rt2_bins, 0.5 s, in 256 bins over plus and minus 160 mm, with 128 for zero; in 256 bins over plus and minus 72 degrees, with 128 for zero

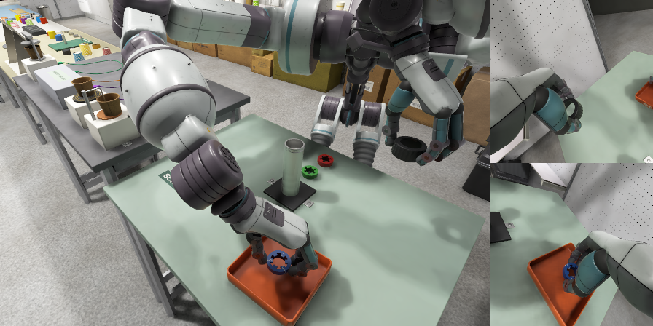R 723 -66 49, 0 -1 -100, -18 98 -1, 40, tips 22 28 153, 30 89 154, 6 89 154. L 506 124 225, -1 0 -100, -57 -82 0, 50, tips 21 -22 153, 29 -92 154, 6 -92 155. Camera 1043 6 544, -73 -31 -61, -38 93 -3

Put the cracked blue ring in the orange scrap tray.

0 127 128 109 128 128 128 200 128 128 128 128 128 128 128 128 128 128 128 128 128 128 128 182 128 128 128 128 128 128 128 128 128
